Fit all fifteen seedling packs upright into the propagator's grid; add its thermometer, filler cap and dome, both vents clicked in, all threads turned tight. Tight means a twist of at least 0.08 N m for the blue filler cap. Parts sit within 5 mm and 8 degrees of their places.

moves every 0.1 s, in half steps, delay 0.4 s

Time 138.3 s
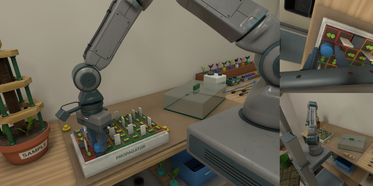C520 R466588364500600500415500552036e523466384

R502500498500386500500
R500500498500386500500
R502502500500386498500
R500502500500384498500
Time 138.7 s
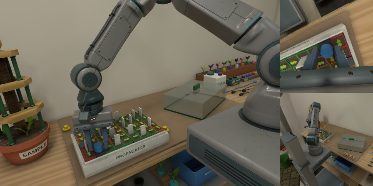C520 R466588364500600500404500474036e524470392

R502502500500384498500
R502500498500386500500
R502500498500386500500
R502500498500386498500
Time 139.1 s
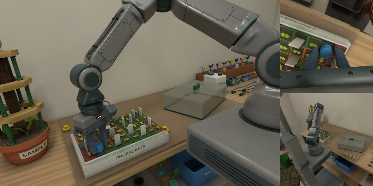C520 R466588364500600500452500412036e524475400

R500500500500408498489
R500500500500452500500
R503500494
hold
